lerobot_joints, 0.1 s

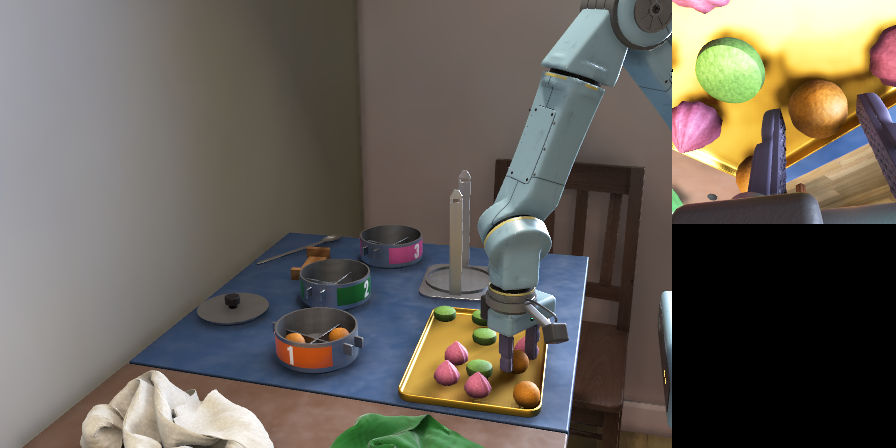R joints -34 34 1 125 -7 24 61, 401 234 31, 0 0 -100, -52 -85 0, 45. Torso joints 465. Camera 290 1201 566, 34 -89 -32, -94 -34 -4
{"j1.pos": -34.0, "j2.pos": 34.0, "j3.pos": 0.5, "j4.pos": 124.7, "j5.pos": -7.0, "j6.pos": 24.5, "j7.pos": 60.5, "grip.pos": 62, "t1.pos": 464.6}

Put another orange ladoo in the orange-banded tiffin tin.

{"j1.pos": -33.8, "j2.pos": 34.6, "j3.pos": 0.5, "j4.pos": 125.3, "j5.pos": -6.6, "j6.pos": 23.0, "j7.pos": 60.7, "grip.pos": 62, "t1.pos": 464.7}
